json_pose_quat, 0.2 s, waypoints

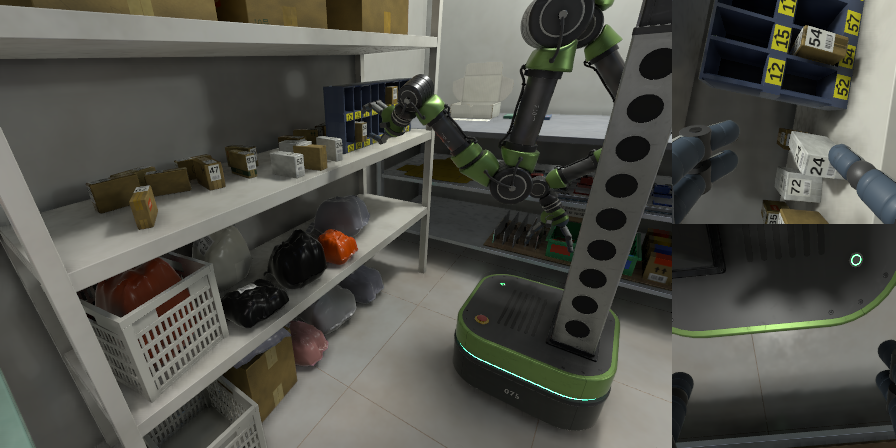R 31 -219 446, 0 0 -100, 100 0 0, 126, tips 0 -75 146, 12 74 147, -12 74 147. L 550 248 951, 94 -33 -12, -16 -9 -98, 63, tips 0 41 146, 12 -39 147, -12 -40 147. Base. Camera -83 1197 1114, 59 -69 -41, -78 -63 -6
{"right": {"position": [0.031, -0.219, 0.446], "rotation": [0.000, 0.708, 0.707, 0.000], "gripper": 0.126, "thumb": [0.000, -0.075, 0.146], "index": [0.012, 0.074, 0.147], "middle": [-0.012, 0.074, 0.147]}, "left": {"position": [0.550, 0.248, 0.951], "rotation": [0.345, -0.475, 0.578, -0.566], "gripper": 0.063, "thumb": [0.000, 0.041, 0.146], "index": [0.012, -0.039, 0.147], "middle": [-0.012, -0.040, 0.147]}, "base": [0.000, 0.000, 0.000]}

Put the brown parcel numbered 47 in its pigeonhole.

{"right": {"position": [0.032, -0.219, 0.446], "rotation": [0.001, 0.708, 0.706, 0.000]}, "left": {"position": [0.550, 0.249, 0.950], "gripper": 0.065, "thumb": [0.000, 0.040, 0.146]}, "base": [0.021, 0.031, -0.107]}
